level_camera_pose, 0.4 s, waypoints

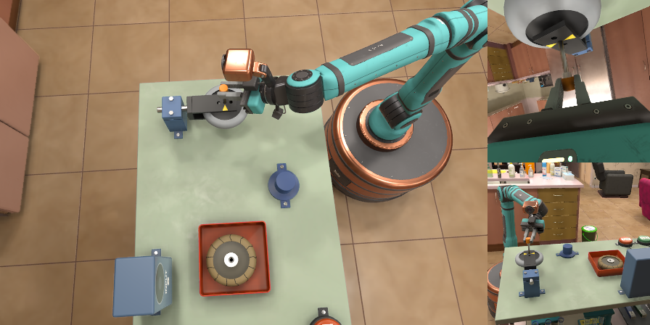R -49 819 446, -88 41 24, -26 1 -97, 21. Camera 1996, 0 96 28, 100 0 0
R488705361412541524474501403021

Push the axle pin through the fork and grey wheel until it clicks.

R488706361412541524474500403000
